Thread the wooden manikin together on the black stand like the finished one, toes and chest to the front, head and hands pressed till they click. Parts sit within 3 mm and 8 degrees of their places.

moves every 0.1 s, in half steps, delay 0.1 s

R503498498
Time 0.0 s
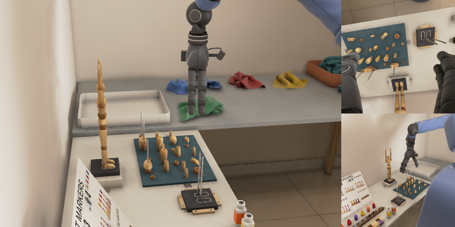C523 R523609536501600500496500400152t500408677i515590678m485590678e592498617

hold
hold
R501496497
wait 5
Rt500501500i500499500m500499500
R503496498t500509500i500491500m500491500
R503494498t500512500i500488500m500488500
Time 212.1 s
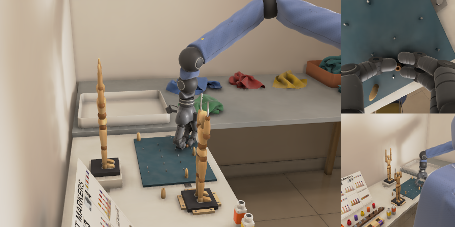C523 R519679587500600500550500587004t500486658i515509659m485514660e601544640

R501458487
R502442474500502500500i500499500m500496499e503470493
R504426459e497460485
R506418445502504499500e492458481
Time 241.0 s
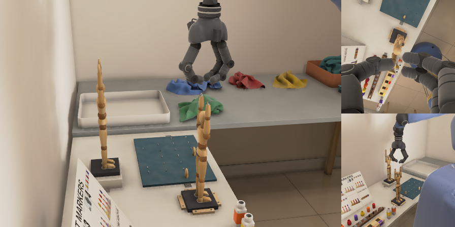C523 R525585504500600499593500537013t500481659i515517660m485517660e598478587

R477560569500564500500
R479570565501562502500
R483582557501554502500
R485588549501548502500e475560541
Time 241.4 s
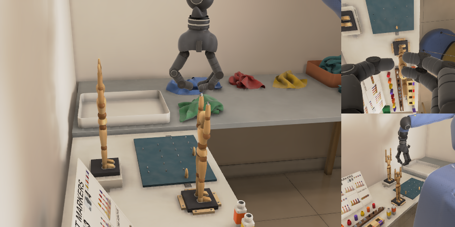C523 R520599519500600499600500490013t500481659i515517660m485517660e594490599

R487592538501538502500e474560532
R490596528501530502500e470562527
R495602518500518500500e467564522
R498602508500510500500e464568518
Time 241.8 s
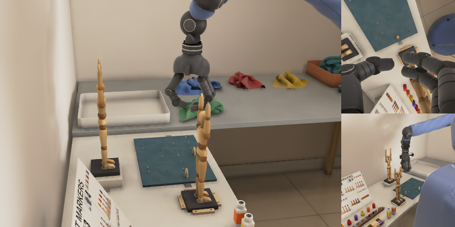C523 R518620527500600500593500464013t500481659i515517660m485517660e588502605

R501600502e462578519
R501594497
R501596497
R501600497
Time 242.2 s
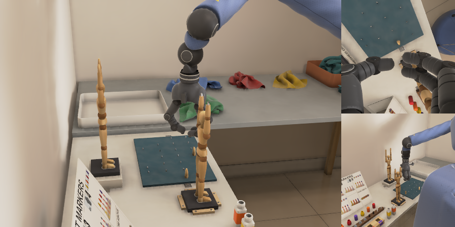C523 R517642528500600500592500462013t500481659i515517660m485517660e580517607

R501600497e468564502
R502594499e472558502
R502574499e479548502
R503552498
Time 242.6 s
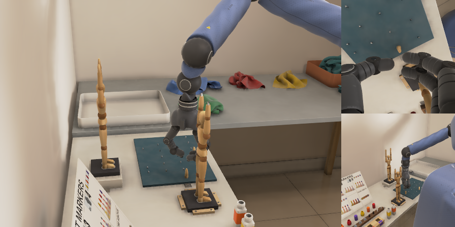C523 R517664528501600500593500462013t500481659i515517660m485517660e573529606

R501524497
hold
hold
hold
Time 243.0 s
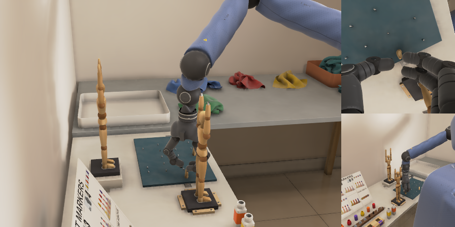C523 R517669528500600500593500462013t500481659i515517660m485517660e572531606

R502498499
hold
R503502498
R503514498
R503524498
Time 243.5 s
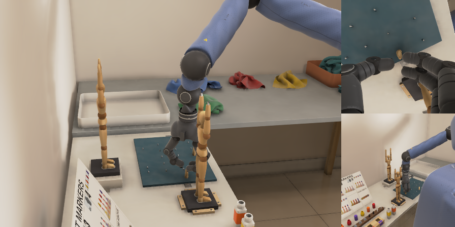C523 R518670528500600500593500462013t500481659i515517660m485517660e572532607

R502530499
R502528496
R502522496
R501512497
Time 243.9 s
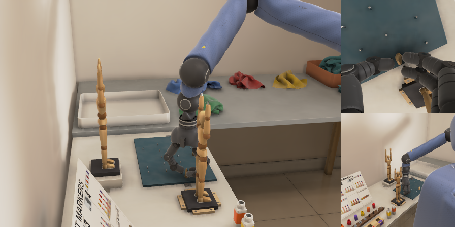C523 R518676528500600500593500462013t500481659i515517660m485517660e570537606

hold
hold
Rt500503499i500498500m500498500
Rt500505499i500495500m500495500
Rt500505500
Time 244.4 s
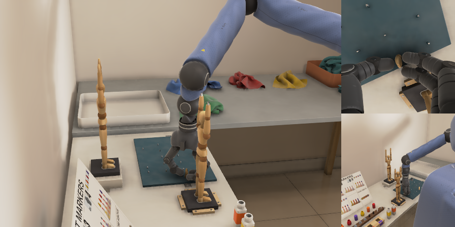C523 R518677528500600500593500462011t500483659i515516660m485516660e570537606

Rt500504500i500495500m500495500
Rt500500501i500499500m500495500
Rt500498500m500495500
Rt500500499m500500499
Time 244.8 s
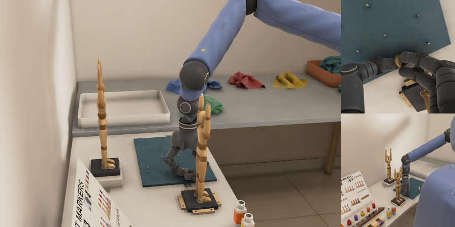C523 R518677528500600500593500462004t500486659i515513661m485510660e570537606

Rt500503498i500497499m500500499
Rt500505498i500496499m500499499
Rt500506498i500495498m500497499
hold
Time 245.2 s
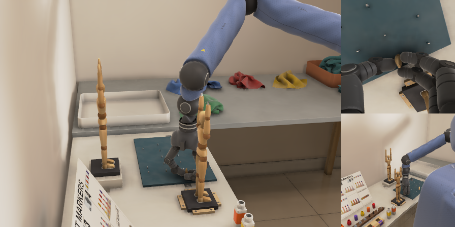C523 R518677528500600500593500462003t500486659i515513661m485509659e570537606

Ri500493497
Rt500505497
hold
hold
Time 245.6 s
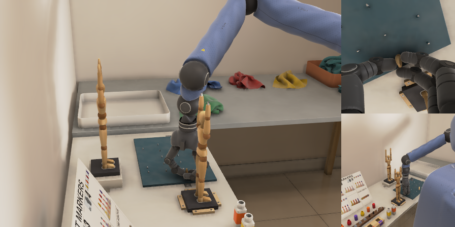C523 R518677528500600500593500462002t500486659i515513661m485507658e570537606

R502490499
R502478499
R501462497e509478503
R502446496e513466501
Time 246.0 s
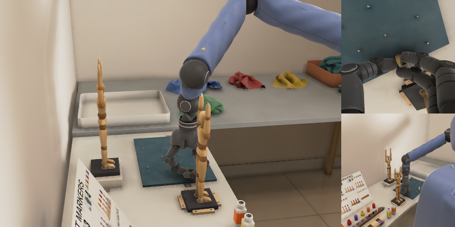C523 R518675528500600500593500462001t500486659i515513661m485507658e571534607

R501424497e519456504
R502404499e527446504
R502392499e531438503
R502388499e533438502
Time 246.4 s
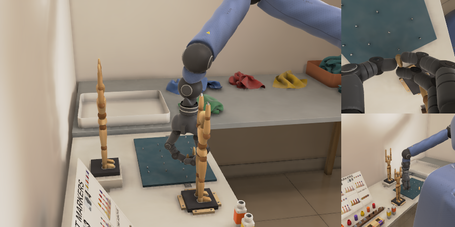C523 R518657528499600500593501462001t500486659i515513661m485507658e577522607

R502390499e532442500
R501388497e532442498
R502390496e530446494
R502392496e532446493
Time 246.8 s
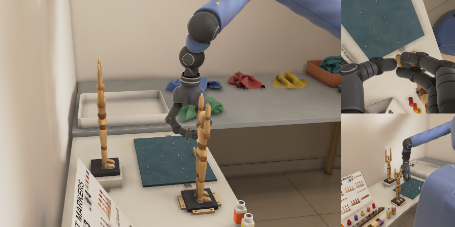C523 R518633528499600500593501462001t500486659i515513661m485507658e585509607

R502392496e531446489
R504392492e529446485
R507394478e524448479
R510398462502498499500e521444467
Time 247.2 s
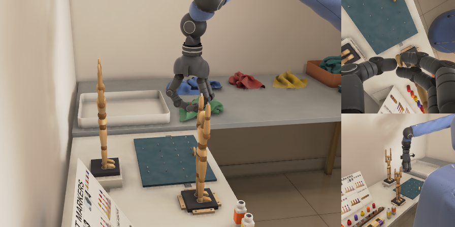C523 R518610527499600500592500462001t500486659i515513661m485507658e592496604

R516410445e525426444
R520418433e522428439
R523434427e508452448
R522456429
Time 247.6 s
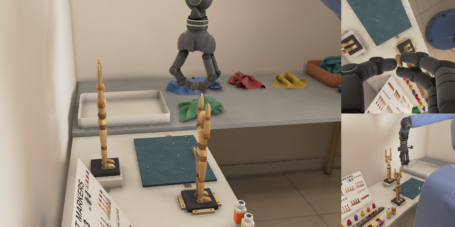C523 R522591515499600500593501463001t500486659i515513661m485507658e596482592

R516482445
R510502464t500504498i500492495
R505506482
hold
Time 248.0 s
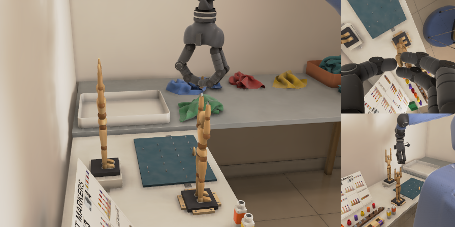C523 R524589505500600501593500463001t500486659i515513661m485507658e594481588

hold
hold
hold
R502506496500496500500
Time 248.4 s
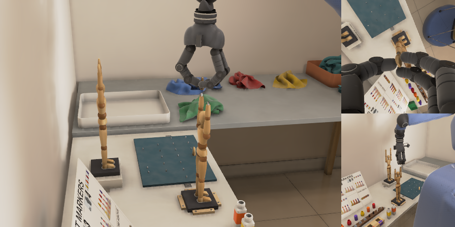C523 R524589505500600500593500463001t500486659i515513661m485507658e594481588

R502514496500494500500
R501516497
R501512497500498500500
R502512496
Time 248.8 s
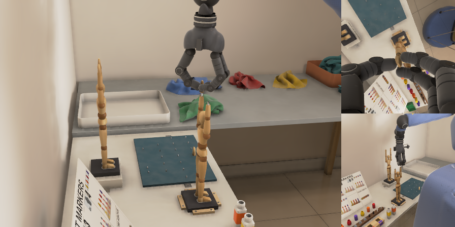C523 R524592505500600500594500465001t500486659i515513661m485507658e593483588

R502510496
hold
Rt500503498i500494497
Rt500501499i500498499
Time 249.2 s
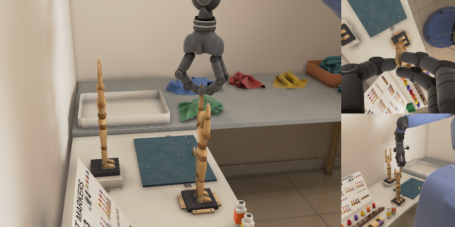C523 R524593505500600500594500466002t500486659i515513661m485507658e592483589

Rt500499500i500501500m500501500
Rt500498500i500503500m500503500
Rt500496500i500504500m500504500
Rt500496500i500504500m500508501
Rm500507501
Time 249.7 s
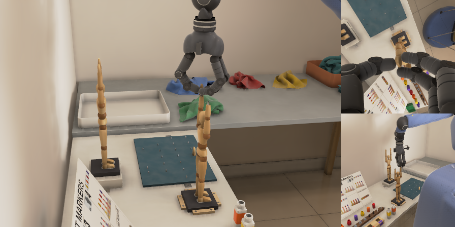C523 R524594505500600500594500466007t500483659i515516661m485510658e592483589

Rm500506501
Rm500503501
hold
hold
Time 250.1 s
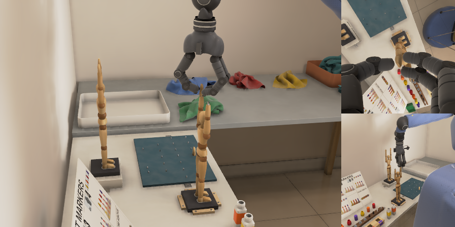C523 R524593505500600500594500466013t500481659i515517660m485516660e592483589

Ri500499499
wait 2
R503502498t500492500i500508500m500509500
R502504499t500486500i500515500m500515500
R501504497501498502500
R501502497501494502500
R503504498500488500500
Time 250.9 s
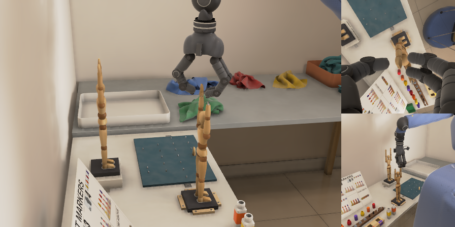C523 R524595505500600500594500467039t500469659i515530660m485529660e592484589

R503506501500484500500i500501500e501500502
R503508501500482500500
R502506499500482500500
R502508499500482500500
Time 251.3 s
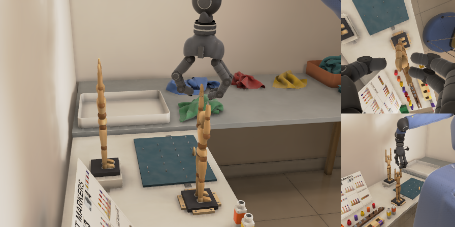C523 R525596505500600500598500479042t500467659i515532660m485531660e592484589

R503510501500480500500
R504510499500480500500
R504508499501480502500
R503506501501480502500
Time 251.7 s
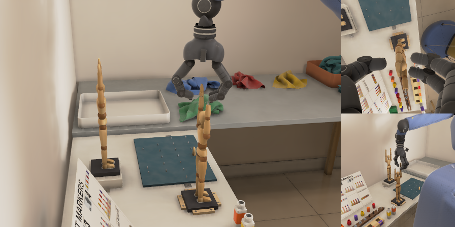C523 R525599506500600500600500493042t500467659i515532660m485531660e592484589

R503508501500482500500
R503508501500482500500
R502508499500480500500e501498497
R502508499500480500500e501498497
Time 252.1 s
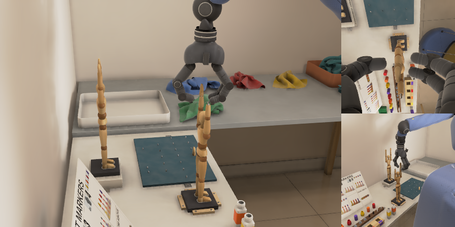C523 R525601507500600500600500508042t500467659i515532660m485531660e592484589

R504510499500484500500
R503526498500490500500
R502542499
R501548497500498500500
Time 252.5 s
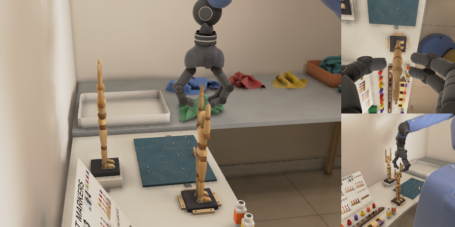C523 R525606507500600500598500518042t500467659i515532660m485531660e590486590

R501544497
R503532498
R502518499
R502514499
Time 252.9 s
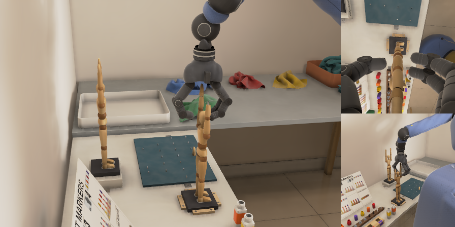C523 R525614507500600500598500518042t500467659i515532660m485531660e587490591

R502518499
R501522497
R501526497
R501532497e487512495
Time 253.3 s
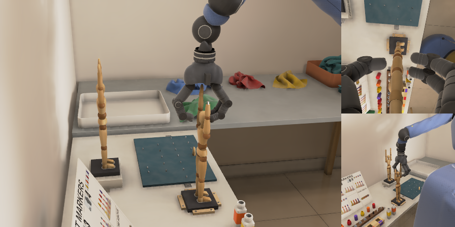C523 R525615507499600499598501518042t500467659i515532660m485531660e586492591

R503538498
R503538498
hold
R502538496504500499500
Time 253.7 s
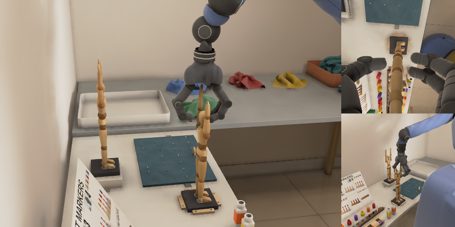C523 R525615507499600498598501518042t500467659i515532660m485531660e587491592

hold
hold
R505524497
R505510497
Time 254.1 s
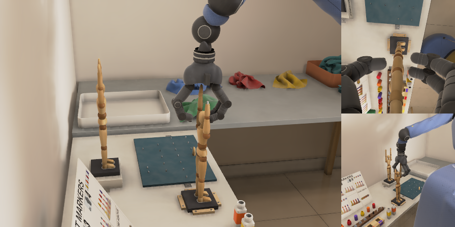C523 R525615507499600498598501518042t500467659i515532660m485531660e587491591

R505496497
R505480497
R505454497
R505426497e528462491
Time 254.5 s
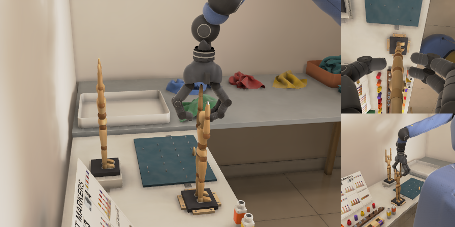C523 R525613507500600500598500518042t500467659i515532660m485531660e588489590

R505406497e538452489
R503398498t500505500i500496500m500496500e540454487
R502414503502502499500t500513500i500488500m500488500e534464494
R501436516502506499500i500488500m500488500e528476503
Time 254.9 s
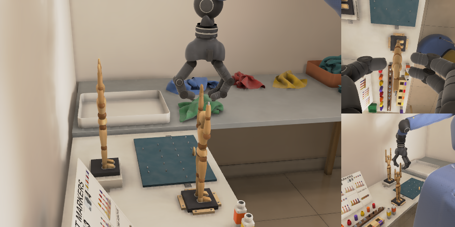C523 R526593507499600500598501518038t500469659i515530660m485530660e597479588

R501470538500510500500t500510500i500489500m500489500e523494523
R502502559500516500500t500497499i500500499m500500499e519512543
R503532575500520500500t500496500i500497500m500497500e513528554
R502552581500522500500t500500499e508540562
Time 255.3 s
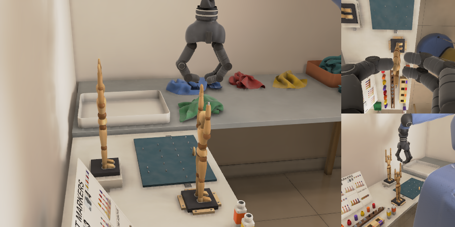C523 R526589517499600500600501509019t500478659i515520660m485520660e603480597

R502566581500524500500t500504500e504546563
R502572578500524500500t500501500i500499500m500499500e503550561
R503576575502520499500t500502499i500498499m500498499e502552557
R502578571503518501500t500502500i500499500m500499500e500554553
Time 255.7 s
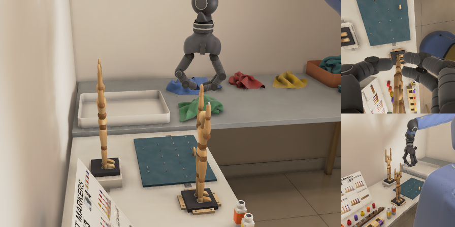C523 R526604535500600499600500492016t500479659i515518660m485517660e604490610

R501582569501520502500t500502499e502556552
R502582567501520502500t500503499i500498499m500498499e500554550
R504586563501518502500t500501500i500501500m500501500e498558547
R503588558501516502500i500501500m500501500e498558543
